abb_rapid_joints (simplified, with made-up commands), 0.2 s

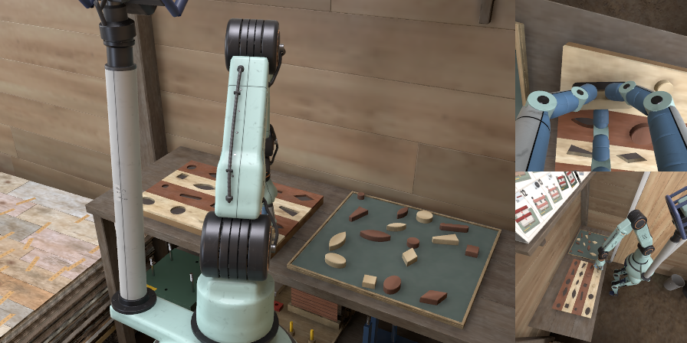R joints -27 26 121 -7 27 -40, 356 189 66, 0 1 -100, 30 95 1, 16, tips 0 -14 146, 13 6 146, -18 10 147. Torso joints 286. Base. Camera -691 -475 904, 74 47 -48, 52 -85 -3
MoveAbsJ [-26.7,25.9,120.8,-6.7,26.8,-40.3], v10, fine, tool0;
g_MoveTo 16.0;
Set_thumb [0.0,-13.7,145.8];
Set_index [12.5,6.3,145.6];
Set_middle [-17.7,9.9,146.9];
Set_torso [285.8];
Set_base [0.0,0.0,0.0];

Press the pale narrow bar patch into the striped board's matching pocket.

MoveAbsJ [-26.6,27.5,120.9,-7.1,25.0,-39.2], v80, fine, tool0;
g_MoveTo 1.0;
Set_thumb [0.0,-12.0,145.0];
Set_index [10.2,7.0,145.1];
Set_middle [-11.8,6.5,144.2];
